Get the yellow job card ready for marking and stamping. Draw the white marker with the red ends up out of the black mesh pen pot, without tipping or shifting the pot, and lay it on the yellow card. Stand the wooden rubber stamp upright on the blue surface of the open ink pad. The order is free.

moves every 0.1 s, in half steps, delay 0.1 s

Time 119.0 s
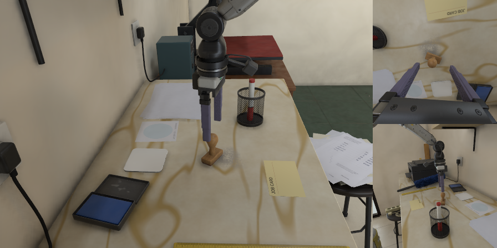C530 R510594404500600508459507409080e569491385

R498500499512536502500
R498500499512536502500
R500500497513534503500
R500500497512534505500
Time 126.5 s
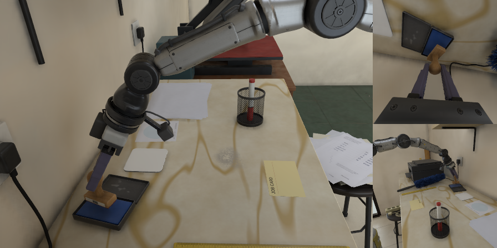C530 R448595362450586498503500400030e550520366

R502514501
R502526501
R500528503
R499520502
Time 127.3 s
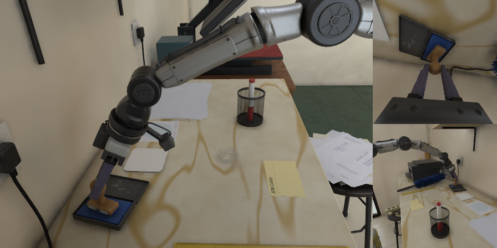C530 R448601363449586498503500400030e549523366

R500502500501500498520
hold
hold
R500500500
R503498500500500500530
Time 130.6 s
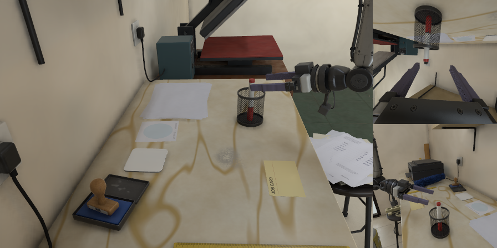C530 R547580446425523562436500423080e597493405

R511498512
R503500503502502501500
hold
hold
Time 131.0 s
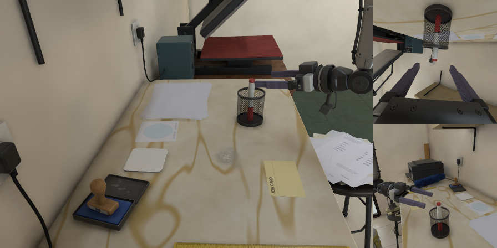C530 R549580448427521565433500425080e597494405

R489508509
R479518519
R472526526
R470528530
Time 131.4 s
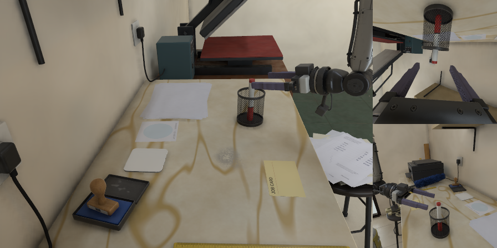C530 R545583451427521565433500425080e594498408

R475524523
R483516514
R491506508
hold
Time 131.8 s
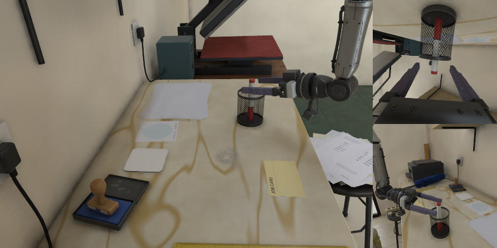C530 R541587455427521565433500425080e591502410

hold
R500500500500500500460
R500500500500500500460
R500500500500500500460
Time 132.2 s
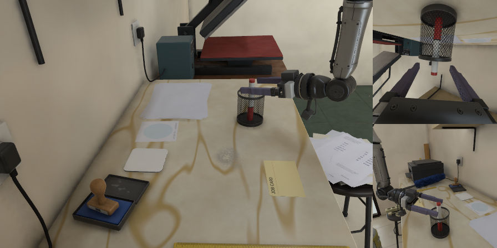C530 R540587456427521565433500425066e591502410

R500500500500500500460
R500500500500500500460
R500500500500500500470
hold
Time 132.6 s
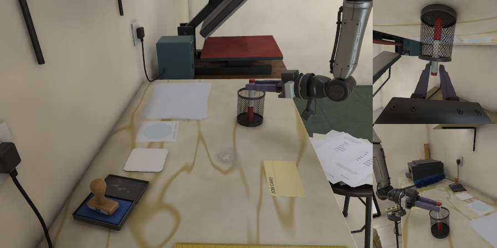C530 R540587456427521565433500425016e591502410

hold
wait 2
R500482500
R500460500e512460489
R500434500
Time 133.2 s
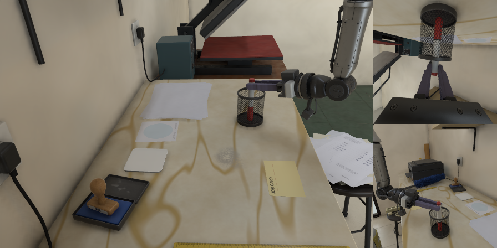C530 R540584456427521565433500425016e593497409

R500414500
R501402498497500500500
R501404493493500499500
R501436483481500497500
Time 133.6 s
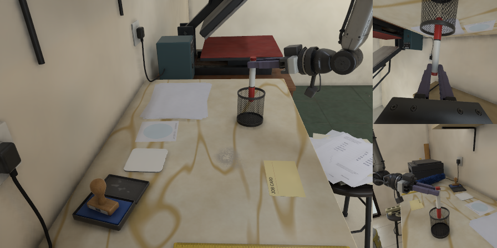C530 R541565455427522565433499425016e604479399

R502476470470502495500
R503506463466502497500
R504524461464502496500
R505536463464504493500
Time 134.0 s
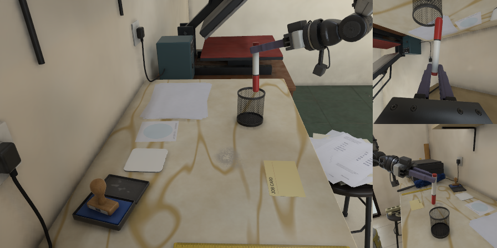C530 R541561448429538559432484428016e610471391

R504540461464506493500
R504542461465508492500
R505544463467508490500
R505542463467508490500
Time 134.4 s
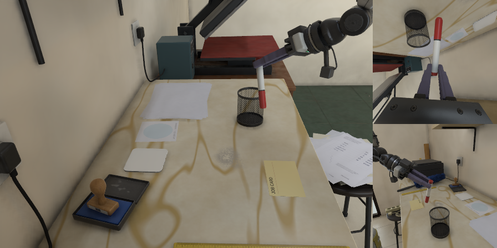C530 R542570440435557550427470438016e610469389

R507542461467510490500
R505542460468510489500
R506542458469512487500
R506542458469512487500
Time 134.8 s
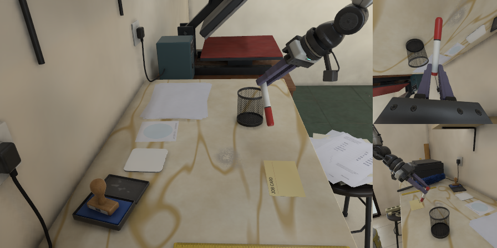C530 R544580431444574538420463453016e607469388

R506542458470514485500
R508542460470514483500
R509542458471514481500
R508540457474516481500
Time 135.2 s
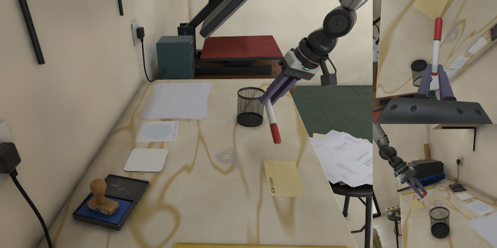C530 R546589422457587525411464471016e602471389

R508540457476516479500
R509542455477518478500
R509542455480518478500
R509540458480516478500
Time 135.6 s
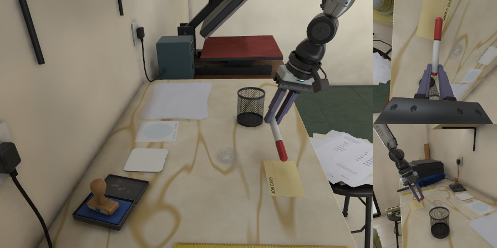C530 R548598412475596512403476489016e594475389

R508538460477516478500
R508534460473514482500
R507530464472512487500
R505524470475510489500
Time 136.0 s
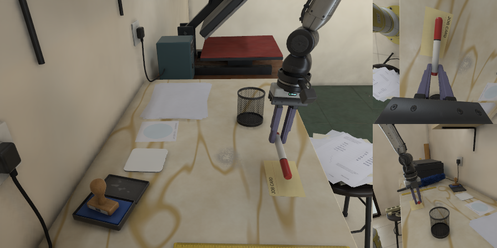C530 R550607403491600496400491503016e586480392

R502518476479508490500
R501512483485506493500
R502510488490506494500
hold
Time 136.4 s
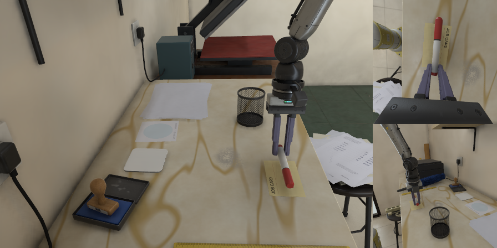C530 R550610398497598482401499510016e583484395

hold
hold
R500512500
R501524498498502499500
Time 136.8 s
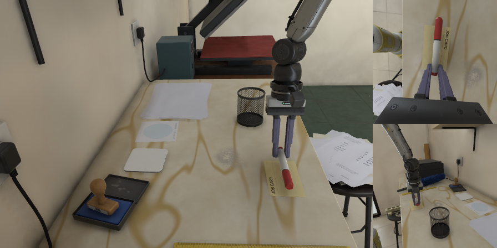C530 R550612398498598481401500511016e582485395

R503526500
R502520501499502502500
R500512500
hold
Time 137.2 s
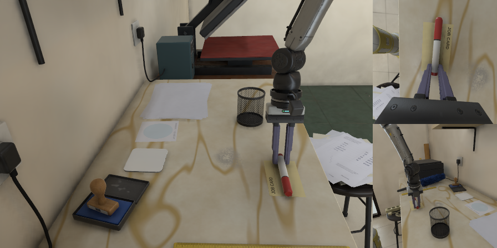C530 R551616398497598480401500513016e580489397

R500500500
hold
R500500500500500500520
hold
hold
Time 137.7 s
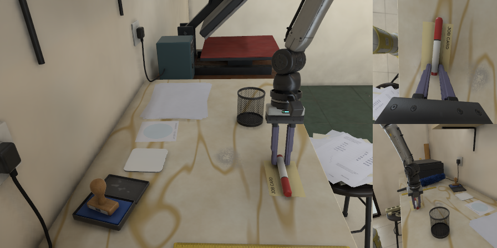C530 R551616398497598480401500513034e580489397

hold
R500496500500500500540
R500480500500500500540
R500460500500500500530
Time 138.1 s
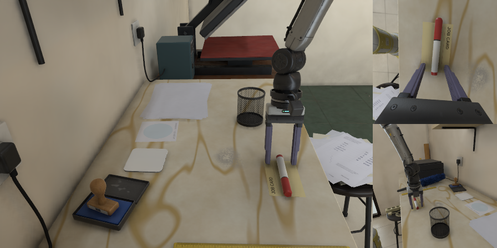C530 R551614398497598480401500513064e581487396

R500434503
R500414503
R502414501
R500424500
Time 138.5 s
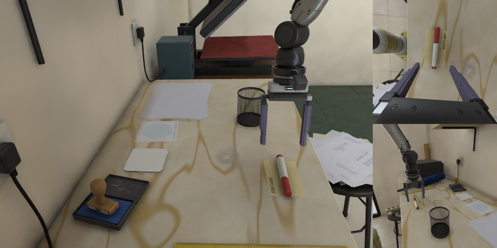C530 R551597398497598480401499513080e590476392

R500446500
R500466500
R500484500
hold
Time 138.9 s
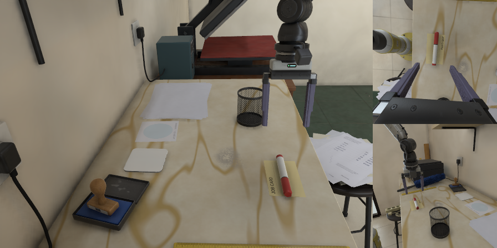C530 R551589398497598480401500513080e595472390

hold
hold
hold
hold
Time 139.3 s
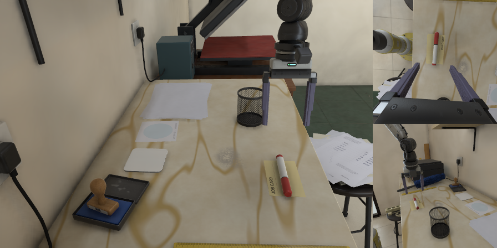C530 R551589398497598480401500513080e595472390

hold
hold
hold
hold
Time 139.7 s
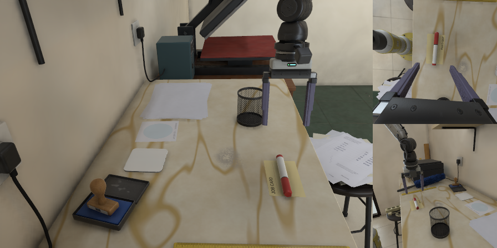C530 R551589398497598480401500513080e595472390

done
